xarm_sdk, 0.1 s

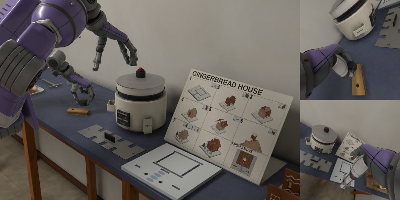R 406 -264 372, 0 0 -100, 100 0 0, 96, tips 15 -12 123, 21 106 124, 4 106 125, -13 107 122. L 524 218 61, 0 0 -100, -87 49 0, 27, tips 16 -26 124, 24 -69 125, 6 -68 125, -10 -40 64. Base. Camera -124 -1178 678, 55 75 -37, 81 -59 1
right.set_servo_cartesian([406.1, -264.1, 371.8, 180.0, 0.0, 90.0])
right.set_gripper_position(850)
right.move_thumb(14.9, -12.0, 123.1)
right.move_index(21.1, 105.6, 124.2)
right.move_middle(3.9, 106.3, 125.3)
right.move_ring(-12.5, 106.7, 121.6)
left.set_servo_cartesian([524.1, 217.6, 60.9, -179.7, 0.0, -119.1])
left.set_gripper_position(243)
left.move_thumb(15.8, -26.2, 123.7)
left.move_index(24.1, -69.1, 124.8)
left.move_middle(5.7, -68.2, 125.1)
left.move_ring(-10.0, -40.1, 63.7)
base.move(0.0, 0.0, 0.0)

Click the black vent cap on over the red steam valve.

right.set_servo_cartesian([406.0, -264.2, 371.7, 180.0, 0.0, 90.0])
left.set_servo_cartesian([529.7, 208.2, 108.9, -179.7, 0.0, -117.1])
left.set_gripper_position(110)
left.move_thumb(19.6, -65.3, 105.9)
left.move_index(21.3, -48.6, 118.0)
left.move_middle(5.8, -47.2, 115.1)
left.move_ring(-10.0, -40.1, 60.7)
